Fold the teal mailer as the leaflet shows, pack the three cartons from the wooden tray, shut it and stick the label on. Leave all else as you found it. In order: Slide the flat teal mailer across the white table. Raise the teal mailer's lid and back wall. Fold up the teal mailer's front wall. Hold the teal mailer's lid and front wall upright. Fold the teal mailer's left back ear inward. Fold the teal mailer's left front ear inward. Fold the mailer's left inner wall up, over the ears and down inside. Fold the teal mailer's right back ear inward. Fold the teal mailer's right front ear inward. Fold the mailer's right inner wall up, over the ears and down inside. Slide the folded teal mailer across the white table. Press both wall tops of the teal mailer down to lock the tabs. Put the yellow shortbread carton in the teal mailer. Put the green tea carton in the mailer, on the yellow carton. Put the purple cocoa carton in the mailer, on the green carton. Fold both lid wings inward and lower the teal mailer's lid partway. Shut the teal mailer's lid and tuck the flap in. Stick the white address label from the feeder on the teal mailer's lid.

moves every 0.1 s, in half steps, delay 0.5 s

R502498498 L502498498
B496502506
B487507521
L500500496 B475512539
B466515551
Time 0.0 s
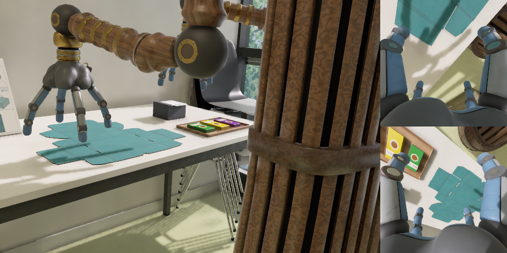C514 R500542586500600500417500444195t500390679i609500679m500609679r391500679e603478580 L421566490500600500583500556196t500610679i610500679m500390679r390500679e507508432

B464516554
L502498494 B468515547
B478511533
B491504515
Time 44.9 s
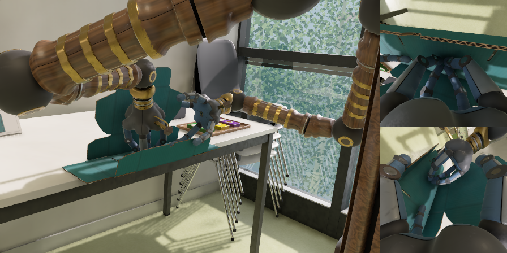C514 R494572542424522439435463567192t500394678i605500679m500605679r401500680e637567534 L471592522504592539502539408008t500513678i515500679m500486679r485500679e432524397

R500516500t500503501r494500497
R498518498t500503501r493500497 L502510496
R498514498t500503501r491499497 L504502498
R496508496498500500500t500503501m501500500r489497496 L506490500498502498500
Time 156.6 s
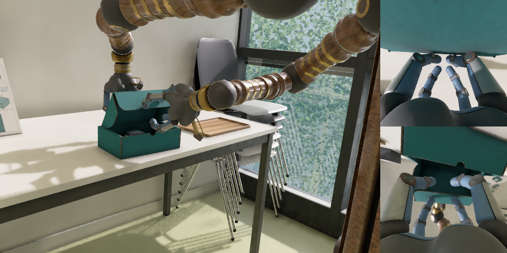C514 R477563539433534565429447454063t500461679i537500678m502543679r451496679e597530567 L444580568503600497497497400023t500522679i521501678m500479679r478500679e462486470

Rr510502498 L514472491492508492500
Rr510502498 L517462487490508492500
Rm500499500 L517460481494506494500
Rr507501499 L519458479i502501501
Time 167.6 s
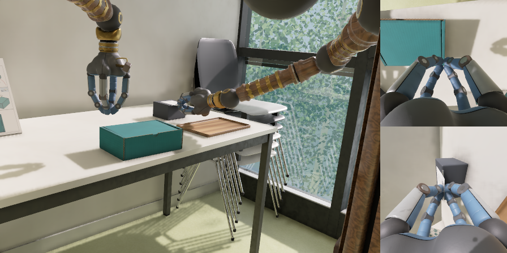C514 R496578660429526566465568436002t500489678i511500678m500511678r489500678e631511576 L439561531500600500494500400008t500514679i514500679m500486679r486500679e431464429

R511474485
R517460479
R521448479t500510495i486499492m500486492r514500492
R525440473t500509495i488499493m500487492r512500493
R528434467t500508495m500488493
R528432455t500510494i487499492m500487492r513500492e532432504
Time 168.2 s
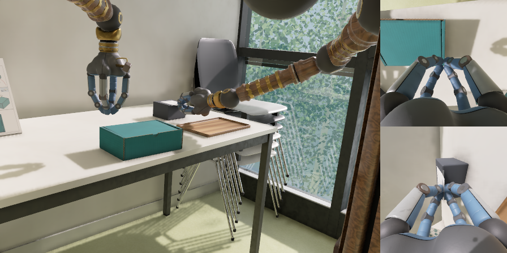C514 R496577660429526566465568436001t500489678i511500678m500510678r489500678e632509576 L438561531501600500494500400008t500514679i514500679m500486679r486500679e431464429

R523438441500500500500t500511494i485499491m500485491r515500491e528434503
R504462420500502500500t500512493i484499490m500484490r516500490e512462501
R483486405
R473498397500502500500
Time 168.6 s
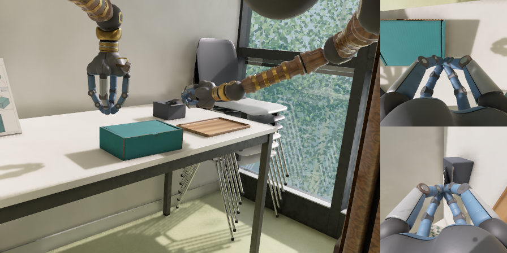C514 R502566655430526566465568436002t500489678i511500678m500511678r489500678e641497577 L439561530500600500494500400008t500514679i514500679m500486679r486500679e431464429

R473500397500504500500
R473498395
R473498395500502500500e464516508
R473500395e458524506
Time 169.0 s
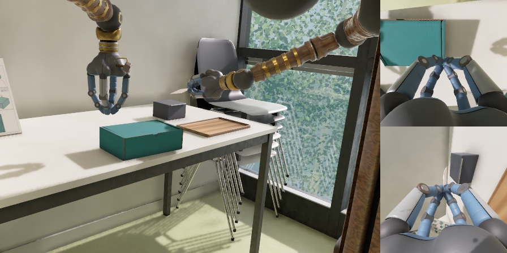C514 R505556640430526567464568436001t500490678i511500678m500510678r489500678e645487578 L439561530500600500494500400008t500514679i514500679m500486679r486500679e431464429

R473500395502502500500e452528506
R475500395502504500500
R473500395
R473498397500502500500
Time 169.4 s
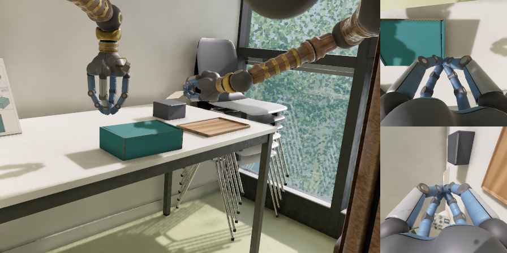C514 R501556618432526568463568437001t500490678i511500678m500510678r489500678e641490579 L439561531501600500494500400008t500514679i514500679m500486679r486500679e431464429

R475500397500504502500
R475500395e428548496
R473500395500502500500
R473500397500504500500
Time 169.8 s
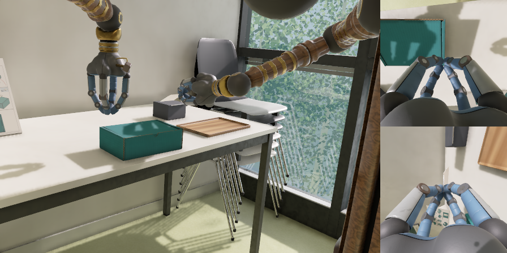C514 R496557595433526570462569438001t500490678i511500678m500510678r489500678e631496579 L439561530501600500494500400008t500514679i514500679m500486679r486500679e431464429

R473500399
R467502401502502500500
R458508410502502500500t500510495i487499493m500486492r513499493
R442516421t500511493i485499491m500485490r514499491e400546467
